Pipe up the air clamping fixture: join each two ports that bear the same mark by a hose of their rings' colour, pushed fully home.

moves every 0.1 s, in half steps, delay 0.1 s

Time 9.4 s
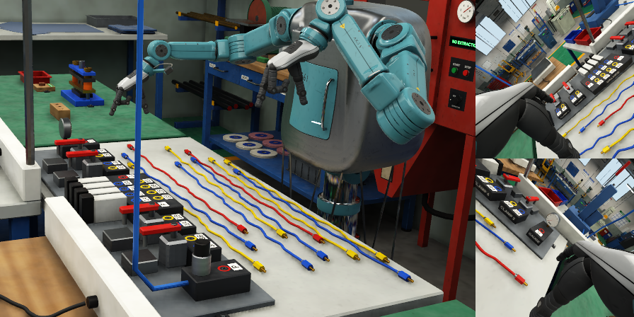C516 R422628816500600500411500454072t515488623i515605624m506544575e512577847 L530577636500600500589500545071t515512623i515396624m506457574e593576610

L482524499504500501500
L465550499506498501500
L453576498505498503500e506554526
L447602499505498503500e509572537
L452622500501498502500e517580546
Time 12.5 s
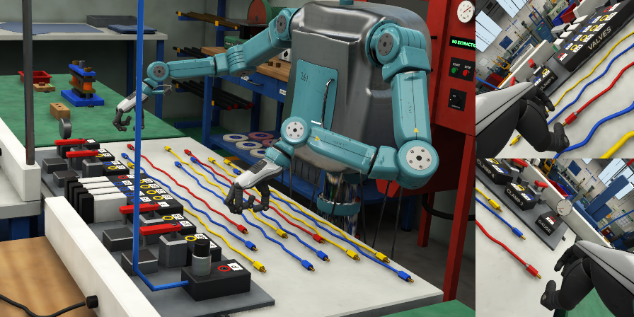C516 R423646816501600500412501453014t517525606i518564606m506544573e512586842 L516646639500600500588500547017t517476606i517432608m506457574e608609635

Lt500499500i500500499m500499500
Li500498500m500500501
R502508490t501502500i500499500 Lt500502501m500500501
R505520472503500497500t501505498i501495498m500500499
R506532460503500495500t500502500i500498500m500499500
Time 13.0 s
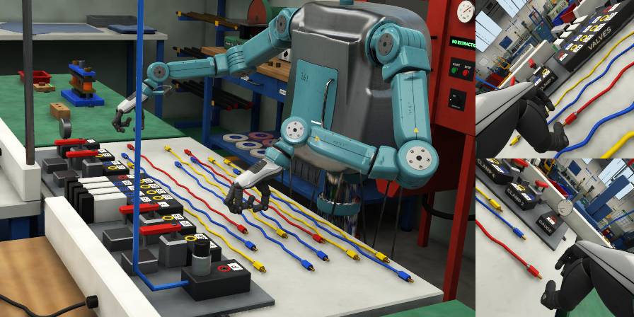C516 R423647815501600500412501453015t517526606i517568607m506544574e512586842 L516646639500600500588500547016t517475606i517432607m506456575e608609635

R505536462503502495500t500504499i500496499m500500499
R504534474t501510497i502491497m500500497
R503532488500500498500t500499500i500499500m500501500
R500524498t501504499i501495499m500500499
R500518500t500495502i499505502m500500502
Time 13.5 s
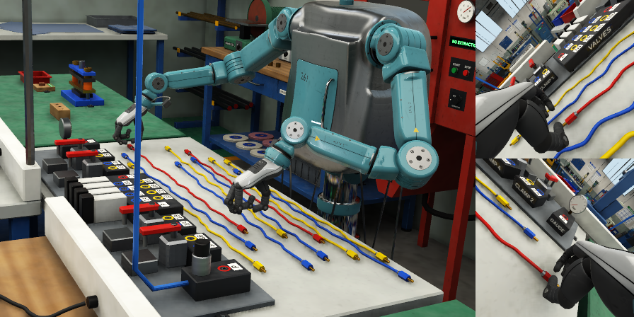C516 R424656808504600502412505454005t518532605i518561606m506544573e510591837 L516646639500600500588500547016t517475606i517431607m506456575e608609635

R505510503i499504502
R515504508
R520500511
R522500512
R524500512
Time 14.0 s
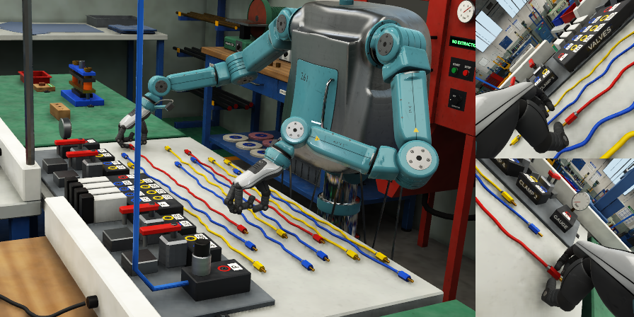C516 R427657810504600502412505454010t518529606i518565608m506544574e512591838 L516646639500600500588500547016t517475606i517431607m506456575e608609635

R524500512
R522500512
R522500512
R524500512
R524500512
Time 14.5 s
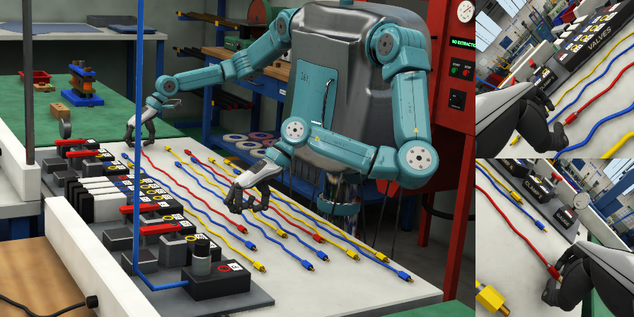C516 R433657813504600502412505453010t518529606i517565608m506544574e517589843 L516646639500600500588500547016t517475606i517431607m506456575e608609635

R522500512
R522500512
R518500509
hold
R498500500
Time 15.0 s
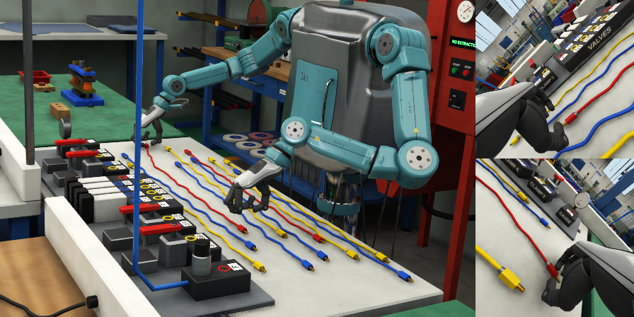C516 R438657815504600502412505454010t518529606i517565608m506544574e522587847 L516646639500600500588500547016t517475606i517431607m506456575e608609635

R487500495
R482500491
R480500489
R480500489
R480500489
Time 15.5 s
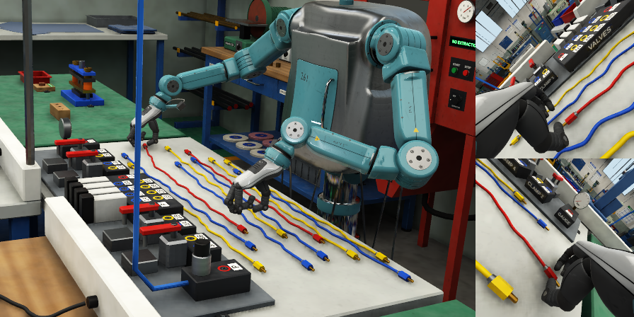C516 R435657814504600502412505453010t518529606i517565608m506544574e519588845 L516646639500600500588500547016t517475606i517431607m506456575e608609635

R480500489
R480500489
R485500492
R493500496
R499492504
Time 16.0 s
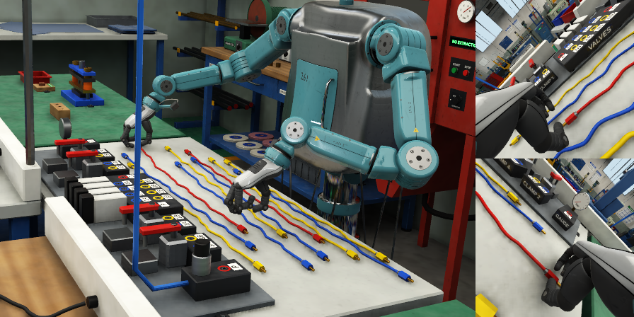C516 R430657811504600502412505453010t518529606i517565608m506544574e515590842 L515646639500600500588500547016t517475606i517431607m506456575e608609635

R503478513500500502500
R501468519499500504500
R495464519497500505500
R491464518497500505500
R492464516
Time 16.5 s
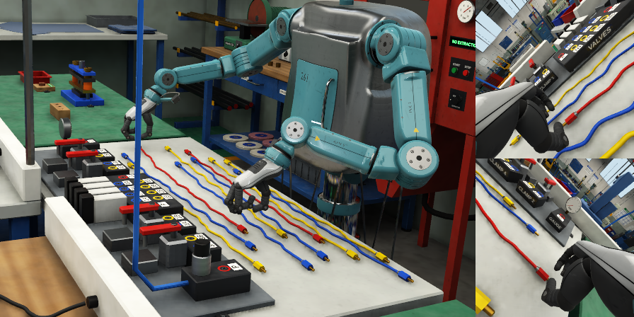C516 R430651815501600501412502453010t518529606i517565608m506544574e517586845 L516646639500600500588500547016t517475606i517431607m506456575e608609635

R495472511500500502500
R496486507500500502500
R500496502
R500500500
hold
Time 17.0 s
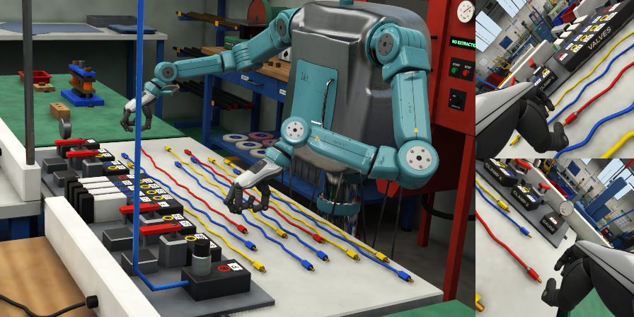C516 R429646817500600500411500453010t518529606i517565608m506544574e517583847 L516646639500600500588500547016t517475606i517431607m506456575e608609635

hold
R506518485501504496500t500497500i500502500 L489526512503500497500t501499500
R512534470501508494500 L480548522504500491500t501494498i501505498m500500498
R513540466504510493500 L483552518504500493500t501498500i500502500m500500499
R511538472503510495500 L492542508t500496499i500504499
R507532481t499500500 L500528502t500490497i501509497m500500498
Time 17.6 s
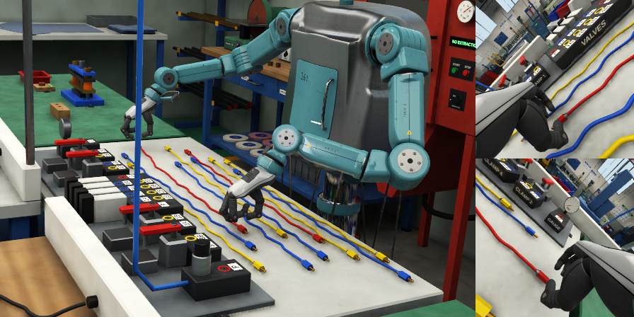C516 R431652812503600502409504458014t518526606i517567608m506544574e517587845 L513653642504600502588495547011t518471605i518434606m506456573e604612638

R504528493 L501514502t500501500i500500501m500500501
R500524498 L507506504t501496499i501505499m500500499
R500522500 L513502507t500505502i499496502m500500502
R500514500 L516500508
R502510500500500498500 L516500508
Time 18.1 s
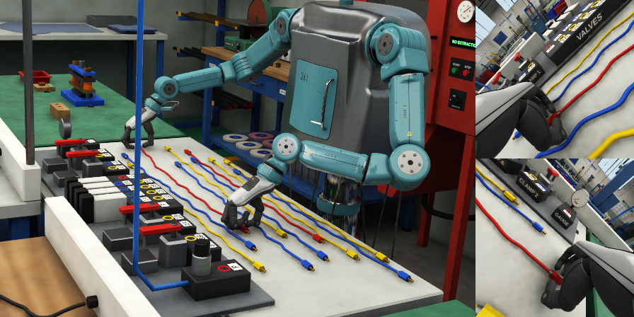C516 R431658810504600502408505460014t517527606i518567607m506544574e517591842 L514657643504600502588495547004t518467605i518439606m506457573e606612639

L511500507
Ri499501501 L502502500
Ri499502502 L495502497
L491502496
L492504498
